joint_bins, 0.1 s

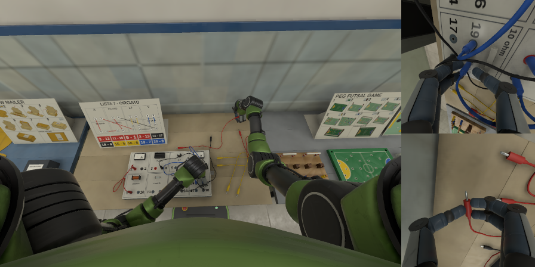R joints 5 23 63 23 -53 142, 666 -241 49, 0 0 -100, -92 -40 0, 6, tips 0 -12 129, 12 11 130, -12 11 130. L joints -47 -17 114 -11 -78 -123, 260 -18 62, -33 -20 -92, 93 7 -35, 15, tips 0 16 145, 12 -17 147, -12 -14 146. Torso joints 716. Base. Head 0 62. Camera 96 0 904, 47 0 -88, 0 -100 0

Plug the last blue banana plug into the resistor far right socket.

128 128 128 128 128 128 0 128 128 128 128 128 128 128 128 128 128 128 129 128 127 128 41 128 127 128 128 128 128 128 128 128 128 128 128 128 128 128
